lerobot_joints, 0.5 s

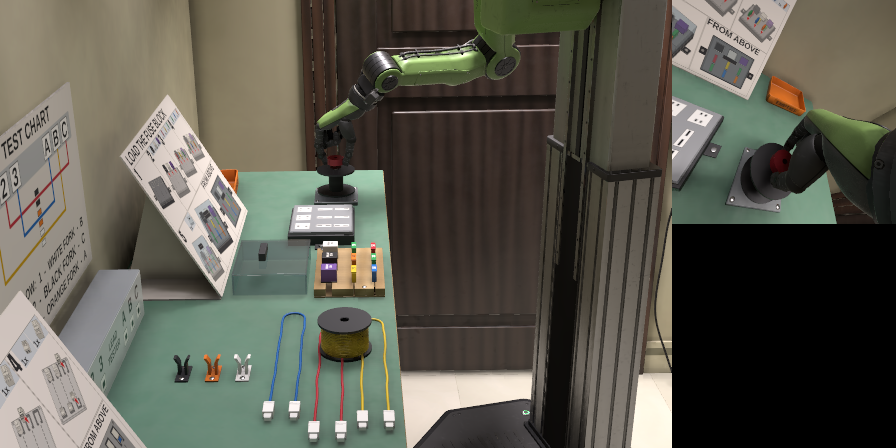R joints -24 30 121 -68 49, 352 -317 893, -1 0 -100, 87 -49 0, 18, tips 15 23 124, 15 69 125, 7 45 63, -10 43 56. Torso joints 835. Base. Camera 792 1608 1527, -21 -91 -37, -97 23 -2
{"j1.pos": -24.0, "j2.pos": 29.8, "j3.pos": 121.5, "j4.pos": -68.3, "j5.pos": 48.8, "grip.pos": 19, "thumb_x.pos": 15.1, "thumb_y.pos": 23.5, "thumb_z.pos": 124.4, "index_x.pos": 14.9, "index_y.pos": 68.9, "index_z.pos": 125.4, "middle_x.pos": 6.7, "middle_y.pos": 44.9, "middle_z.pos": 63.4, "ring_x.pos": -9.8, "ring_y.pos": 42.5, "ring_z.pos": 55.5, "t1.pos": 834.5, "forward.pos": 0.0, "left.pos": 0.0, "turn_left.pos": 0.0}

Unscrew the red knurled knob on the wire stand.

{"j1.pos": -24.0, "j2.pos": 29.8, "j3.pos": 121.5, "j4.pos": -68.3, "j5.pos": 48.8, "grip.pos": 27, "thumb_x.pos": 15.1, "thumb_y.pos": 19.0, "thumb_z.pos": 124.4, "index_x.pos": 14.9, "index_y.pos": 73.4, "index_z.pos": 125.4, "middle_x.pos": 6.7, "middle_y.pos": 44.8, "middle_z.pos": 68.3, "ring_x.pos": -9.8, "ring_y.pos": 41.7, "ring_z.pos": 59.2, "t1.pos": 834.5, "forward.pos": 0.0, "left.pos": 0.0, "turn_left.pos": 0.0}
